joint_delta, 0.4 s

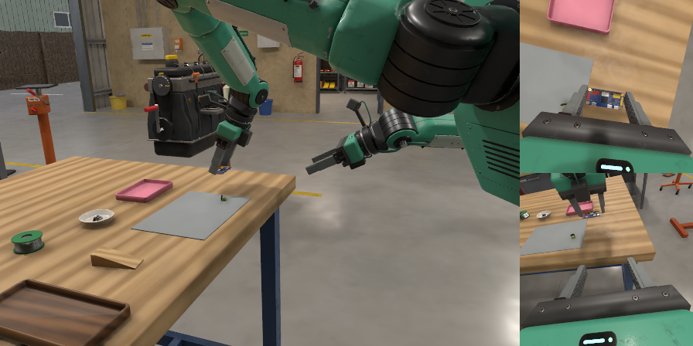R joints 61 10 -84 102 -158 43 44, 536 234 72, 44 77 -46, 87 -49 0, 71. L joints -58 134 30 99 82 -60 -70, 625 455 64, 20 36 -91, 87 -50 -1, 64. Torso joints 623. Camera -399 568 354, 94 -20 -29, -21 -98 -2

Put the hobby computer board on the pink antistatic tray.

L516438475420518528359490
